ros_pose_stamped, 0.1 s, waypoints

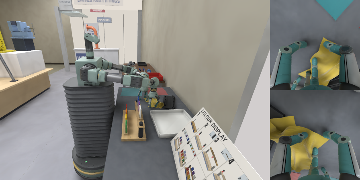R 584 -92 16, 0 1 -100, -98 19 0, 55, tips 0 -32 147, 29 17 147, -35 21 147. L 525 67 16, 1 -1 -100, 43 90 0, 58, tips 0 36 147, 30 -17 147, -35 -21 147. Base. Camera 314 -1198 617, 8 93 -37, 100 -8 1
right_pose: {position: {x: 0.5841, y: -0.0922, z: 0.0158}, orientation: {x: -0.637, y: 0.771, z: 0.003, w: 0.006}}
right_gripper: {position: 0.0546}
right_thumb: {thumb_x: 0.0000, thumb_y: -0.0319, thumb_z: 0.1469}
right_index: {index_x: 0.0290, index_y: 0.0166, index_z: 0.1468}
right_middle: {middle_x: -0.0350, middle_y: 0.0207, middle_z: 0.1473}
left_pose: {position: {x: 0.5246, y: 0.0665, z: 0.0157}, orientation: {x: 0.219, y: 0.976, z: -0.002, w: 0.006}}
left_gripper: {position: 0.0579}
left_thumb: {thumb_x: 0.0000, thumb_y: 0.0356, thumb_z: 0.1471}
left_index: {index_x: 0.0296, index_y: -0.0172, index_z: 0.1468}
left_middle: {middle_x: -0.0353, middle_y: -0.0210, middle_z: 0.1472}
base: {forward: 0.0000, left: 0.0000, turn_left: 0.000}

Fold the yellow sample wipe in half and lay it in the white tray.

right_pose: {position: {x: 0.5838, y: -0.0948, z: 0.0103}, orientation: {x: -0.637, y: 0.771, z: 0.000, w: 0.002}}
right_gripper: {position: 0.0272}
right_thumb: {thumb_x: 0.0000, thumb_y: -0.0189, thumb_z: 0.1433}
right_index: {index_x: 0.0143, index_y: 0.0079, index_z: 0.1415}
right_middle: {middle_x: -0.0179, middle_y: 0.0108, middle_z: 0.1422}
left_pose: {position: {x: 0.5230, y: 0.0679, z: 0.0103}, orientation: {x: 0.220, y: 0.975, z: 0.001, w: 0.002}}
left_gripper: {position: 0.0390}
left_thumb: {thumb_x: 0.0000, thumb_y: 0.0251, thumb_z: 0.1446}
left_index: {index_x: 0.0186, index_y: -0.0110, index_z: 0.1434}
left_middle: {middle_x: -0.0237, middle_y: -0.0135, middle_z: 0.1441}
base: {forward: -0.0003, left: 0.0000, turn_left: 0.000}
